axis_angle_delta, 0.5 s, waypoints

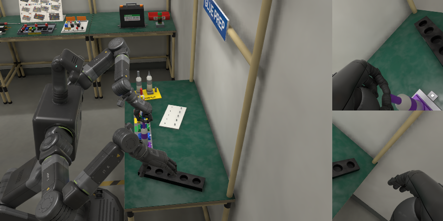R 449 -369 1023, 0 0 -100, 100 9 0, 96, tips 15 -12 123, 21 106 124, 4 106 125, -13 107 122, -28 104 102. L 417 55 926, 0 0 -100, -97 25 0, 0, tips 16 -41 105, 20 -51 106, 7 -45 63, -10 -43 56, -22 -41 51. Base. Camera 401 -1154 1898, 8 80 -60, 99 -10 0

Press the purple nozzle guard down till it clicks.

right position: 0.0 0.0 0.0; rotation: -0.40 -0.21 -0.89 0.5
left position: -0.1 0.1 1.5; rotation: 0.40 -0.92 -0.04 0.4; thumb: 0.3 -1.1 -0.5; index: 0.2 1.1 -0.5; middle: 0.0 0.0 0.1; ring: 0.0 0.1 0.0; little: 0.0 0.0 0.0
base: 0.0 -0.1 0.0
